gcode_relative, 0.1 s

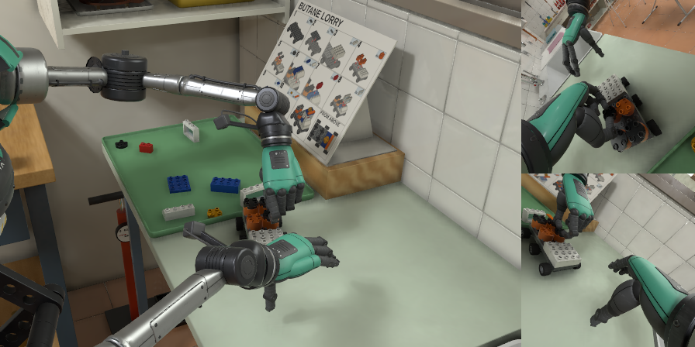R 565 -96 65, 26 29 -92, 77 52 38, 96, tips 15 -12 123, 21 106 124, 4 106 125, -13 107 122, -28 104 102. L 563 98 59, 0 2 -100, 0 100 2, 8, tips 17 -30 107, 18 -62 107, 7 -44 65, -10 -42 58, -22 -41 52. Base. Camera 391 -802 674, 14 86 -49, 99 -16 1

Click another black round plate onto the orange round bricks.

T2 G91 G1 X0.0 Y0.0 Z0.0 A0.0 B0.0 C0.0 S0.0
